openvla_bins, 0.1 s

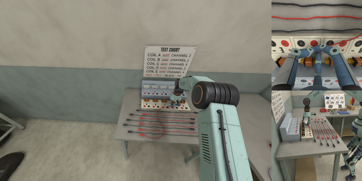R 330 132 829, 0 72 69, -83 -38 40, 5, tips 0 -8 143, 9 -4 141, -8 11 144. Base. Camera 691, 0 -75 -66

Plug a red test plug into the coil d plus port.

128 128 128 128 128 128 21 128 124 131 134 128 132 124 132 134 128 128 128
